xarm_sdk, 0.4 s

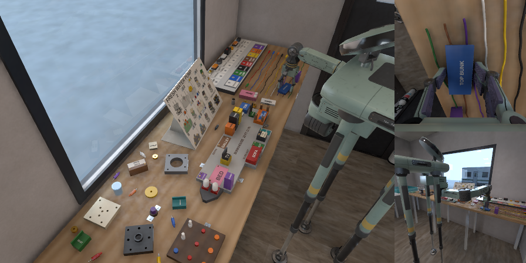R 600 -362 821, 0 0 -100, 99 11 0, 61. Base. Camera -72 1039 1814, 53 -50 -69, -69 -72 0
arm.set_servo_cartesian([599.7, -361.9, 820.5, 179.9, -0.2, 96.4])
arm.set_gripper_position(435)
base.move(0.0, 0.0, 0.0)

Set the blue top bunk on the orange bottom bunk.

arm.set_servo_cartesian([599.7, -361.4, 820.6, 179.9, -0.2, 96.4])
arm.set_gripper_position(307)
base.move(0.1, -0.2, 0.0)
